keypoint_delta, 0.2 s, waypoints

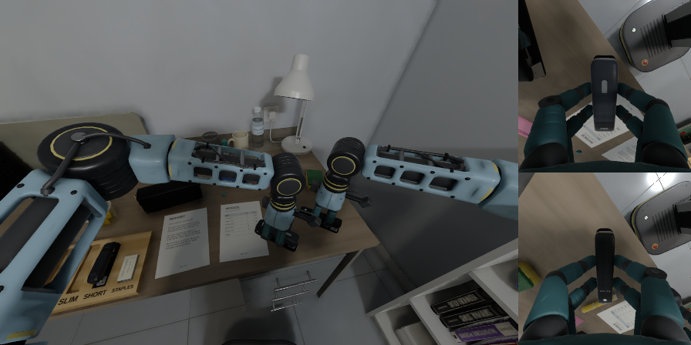R 187 449 303, 0 100 0, -46 1 -89, 18, tips 18 -17 130, 19 18 131, -19 18 131, -19 -17 131. L 54 454 254, 1 100 1, -48 1 -88, 26, tips 19 21 130, 19 -21 131, -19 -22 131, -19 22 130. Base. Head 0 42. Camera 542, 0 67 74, 100 0 0

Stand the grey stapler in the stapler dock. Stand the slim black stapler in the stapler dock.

R441477488500500480500499516t500509497i500485495m500485495r500515494 L439482509496499518500500478t500491498i500514495m500515495r500486496 B500500500 E500500
